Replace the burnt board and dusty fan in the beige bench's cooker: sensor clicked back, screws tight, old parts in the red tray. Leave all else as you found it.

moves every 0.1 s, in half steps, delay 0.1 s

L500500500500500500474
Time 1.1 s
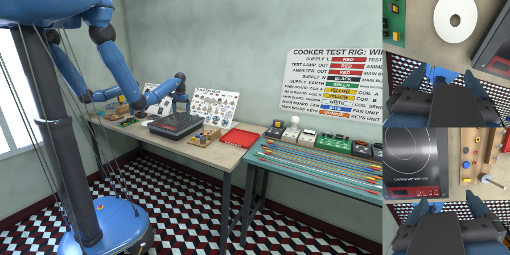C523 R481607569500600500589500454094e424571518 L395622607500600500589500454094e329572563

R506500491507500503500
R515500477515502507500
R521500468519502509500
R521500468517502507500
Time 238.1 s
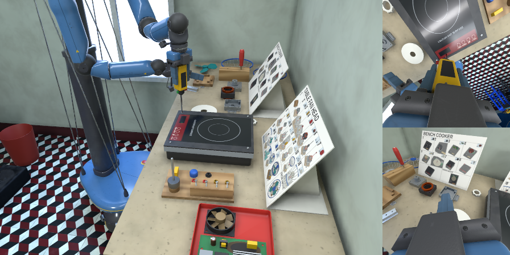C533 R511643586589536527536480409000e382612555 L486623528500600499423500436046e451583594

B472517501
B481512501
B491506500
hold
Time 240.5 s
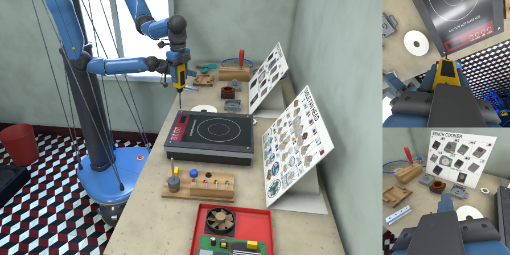C533 R504643597589536527536480409000e373612568 L486627541500600500430500429046e445583608

L506506509
L506508509
L503510508
L501512504
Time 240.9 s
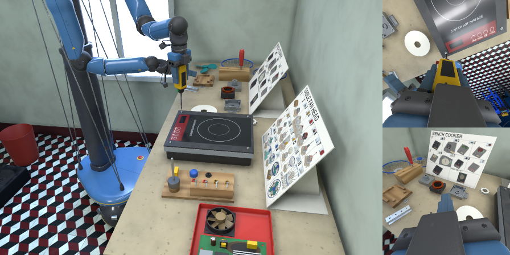C533 R504643597589536527536480409000e373612568 L487629543500600500430500429046e446584609

L500510502
L498508500
L498506500
L498504500
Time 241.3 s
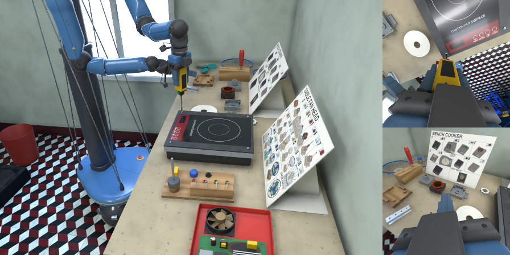C533 R504643597589536527536480409000e373612568 L487632543500600500430500429046e446585610

L498506502
hold
L501508504500500500500
L500510502
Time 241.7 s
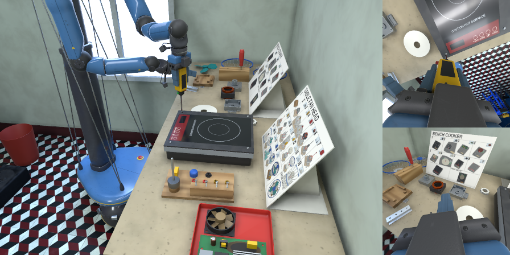C533 R504643597589536527536480409000e373612568 L487632543500600499430500429046e445585610

L498508502
L498512502
L498516502
L500520502
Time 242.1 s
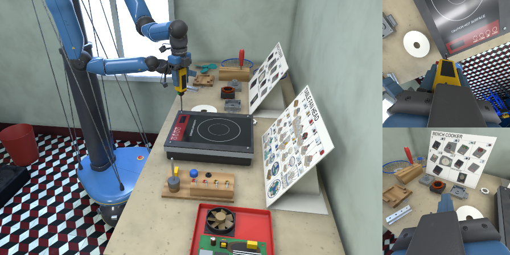C533 R504643597589536527536480409000e373612568 L487632543500600499430500429046e445585611

L500524502
hold
hold
hold
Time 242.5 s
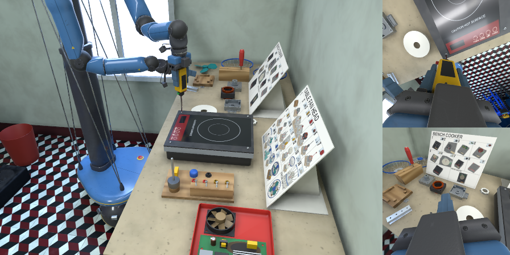C533 R504643597589536527536480409000e373612568 L487632543501600499430500429046e445585610

hold
hold
hold
hold
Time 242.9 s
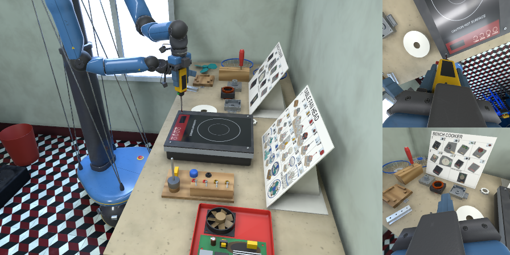C533 R504643597589536527536480409000e373612568 L487633543500600499430500429046e446585610

hold
hold
hold
hold
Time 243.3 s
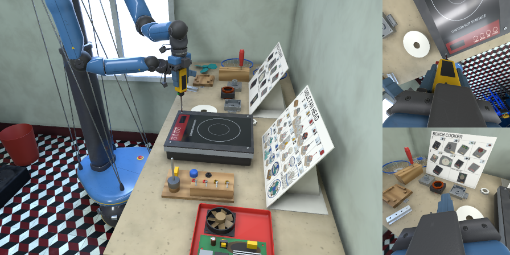C533 R504643597589536527536480409000e373612568 L487633543500600499430500429046e445585610

L498522502
hold
hold
hold
